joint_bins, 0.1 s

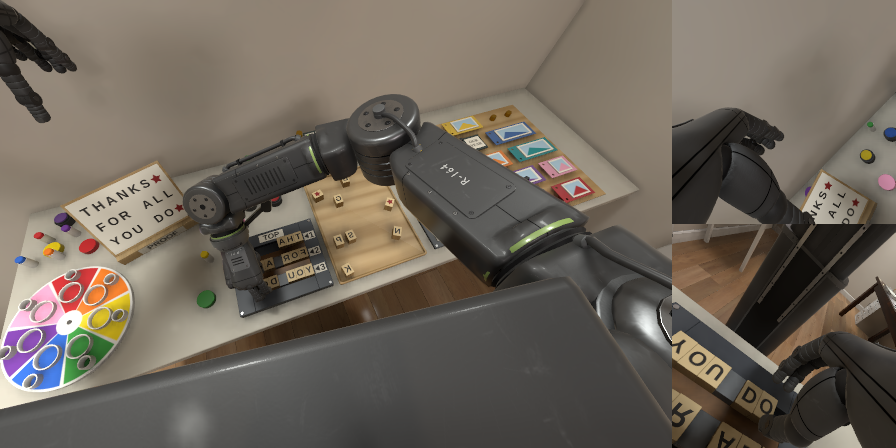R joints 79 -8 -109 79 119 -81 -104, 302 104 58, 0 -5 -100, -100 -10 0, 30, tips 13 18 104, 20 61 106, 5 61 105, -9 35 47, -18 35 43. L joints 148 62 -124 117 91 -72 52, 482 261 393, 0 0 -100, -100 0 0, 81, tips 13 10 103, 18 -89 104, 3 -90 105, -11 -90 102, -24 -88 86. Torso joints 738. Base. Head -13 61. Camera 117 -12 589, 47 -11 -88, -22 -98 0

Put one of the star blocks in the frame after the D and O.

130 138 131 131 130 131 134 99 128 128 128 128 128 128 128 128 128 128 128 131 128 128 128 128 128 128 128 128 128 128 255 128 128 128 128 128 128 128 128 128 128 128 128 128 128 128 129 128 128 128 128 128
